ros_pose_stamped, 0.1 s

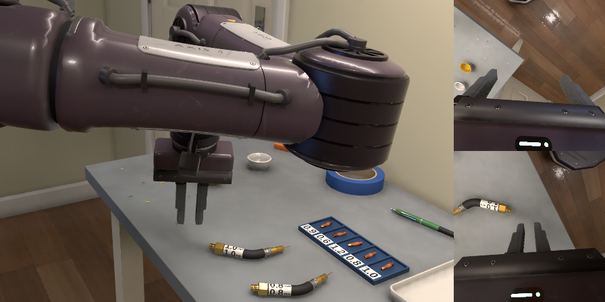R 430 -231 53, 10 11 -99, -48 88 5, 16. L 529 123 293, 0 0 -100, 0 100 0, 110. Camera -202 -575 452, 84 38 -38, 42 -91 3
right_pose: {position: {x: 0.4295, y: -0.2307, z: 0.0529}, orientation: {x: -0.245, y: 0.967, z: 0.041, w: 0.064}}
right_gripper: {position: 0.0164}
left_pose: {position: {x: 0.5292, y: 0.1234, z: 0.2927}, orientation: {x: 0.000, y: -1.000, z: -0.001, w: 0.001}}
left_gripper: {position: 0.1100}

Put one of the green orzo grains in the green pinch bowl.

right_pose: {position: {x: 0.4547, y: -0.2018, z: 0.0460}, orientation: {x: -0.267, y: 0.963, z: 0.023, w: 0.035}}
left_pose: {position: {x: 0.5296, y: 0.1232, z: 0.2926}, orientation: {x: 0.000, y: -1.000, z: 0.000, w: 0.001}}
